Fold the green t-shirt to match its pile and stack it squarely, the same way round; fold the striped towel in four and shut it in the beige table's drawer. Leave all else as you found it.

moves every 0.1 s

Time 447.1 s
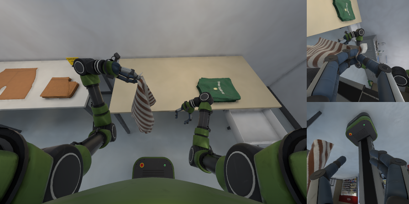C558 R553689330469585457585504447056t500463645i512536647m488536646e562656262 L482595340588547499544418464000t500505642i512493645m488495643e436645288 E500557

R500484528489513511500 L518511492
R499484527489512511500 L517510492500503500500
R498485526490512510500i500501500m500501500 L516510492500503500500
R497485525490511510500 L514508493501503500500
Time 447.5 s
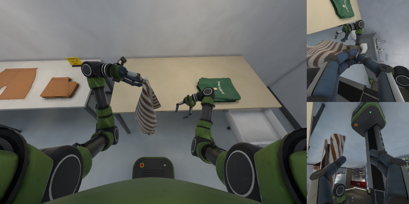C558 R552684339452574452575506435056t500463645i512536647m488536646e566652272 L488599338588547496542418462000t500505642i512493645m488495643e439647285 E500557

R496486525490511510500 L513508493500503500500
R496487524490510511500 L512508494
R496488523491510511500 L511507494500502500500
R496488521492509511500
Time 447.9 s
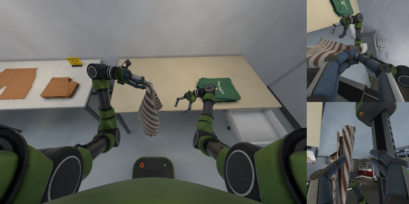C558 R551679348438561450566506426057t500463645i512537646m488537646e569649280 L492602336588547494541418461000t500505642i512493645m488495643e442648283 E500557

R496488520492508510500t500499500
R496489519492508510500
R496490519492507510500
R496490518493507510500
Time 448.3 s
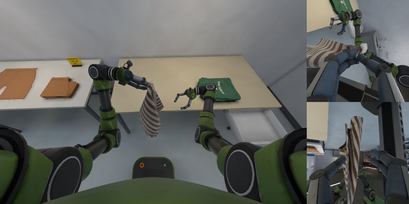C558 R549676355427548451559506419058t500462645i512537646m488537646e571645286 L493602336588547493541418460000t500505642i512493645m488495643e442648283 E500557

R496491516493507509500
R496491515494506509500
R496492514494506509500i500501500m500501500
R496492513495505509500
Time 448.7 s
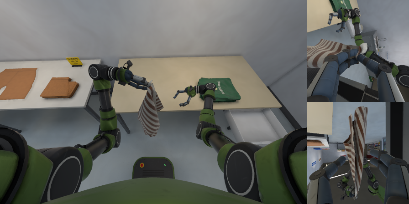C558 R548673360420537453552506415058t500462645i512537646m488537646e573643290 L493602336588547493541418460000t500505642i512493645m488495643e442648283 E500557

R496493511495504508500
R497495507497503505500
R498497503
hold
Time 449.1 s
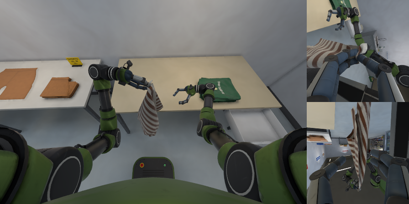C558 R547671364415529455548505413058t500462645i512537646m488537646e574641293 L493602336588547493541418460000t500505642i512493645m488495643e442648283 E500557

hold
hold
hold
hold
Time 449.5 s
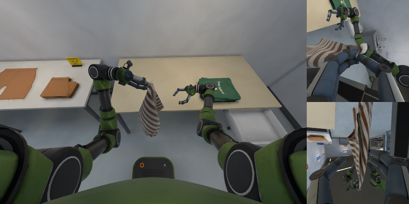C558 R547671364415529455548505413058t500462645i512537646m488537646e574641293 L493602336588547493541418460000t500505642i512493645m488495643e442648283 E500557

R498499498 L499500499
L498500499
hold
hold
